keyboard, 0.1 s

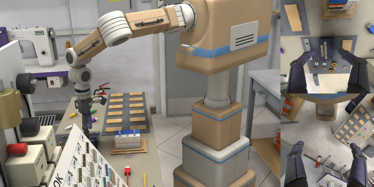R 153 96 1488, 0 100 0, -79 0 -61, 126, tips 0 -74 146, 0 74 147. L -238 555 1000, 1 100 1, 4 1 -100, 60, tips 0 38 145, 0 -38 146. Base. Camera 623, -2 38 93, 100 6 0

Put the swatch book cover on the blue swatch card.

L> a5 f6
